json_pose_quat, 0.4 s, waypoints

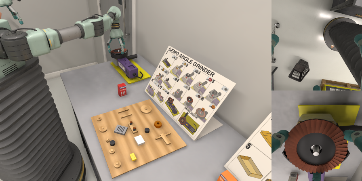R 629 -386 126, -12 -13 -98, 30 -95 9, 107, tips 0 -64 147, 54 30 147, -52 30 147. L 392 227 337, 0 0 -100, 0 -100 0, 142, tips 0 82 147, 71 -41 147, -71 -41 147. Base. Camera -439 -868 663, 75 25 -61, 31 -95 0
{"right": {"position": [0.629, -0.386, 0.126], "rotation": [0.057, 0.985, 0.150, -0.071], "gripper": 0.107, "thumb": [0.000, -0.064, 0.147], "index": [0.054, 0.030, 0.147], "middle": [-0.052, 0.030, 0.147]}, "left": {"position": [0.392, 0.227, 0.337], "rotation": [0.001, 1.000, 0.000, -0.001], "gripper": 0.142, "thumb": [0.000, 0.082, 0.147], "index": [0.071, -0.041, 0.147], "middle": [-0.071, -0.041, 0.147]}, "base": [0.000, 0.000, 0.000]}

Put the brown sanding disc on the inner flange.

{"right": {"position": [0.629, -0.386, 0.125], "rotation": [0.057, 0.985, 0.149, -0.072], "gripper": 0.112, "thumb": [0.000, -0.067, 0.147], "index": [0.056, 0.031, 0.147], "middle": [-0.055, 0.032, 0.147]}, "left": {"rotation": [0.000, 1.000, 0.000, -0.001]}}
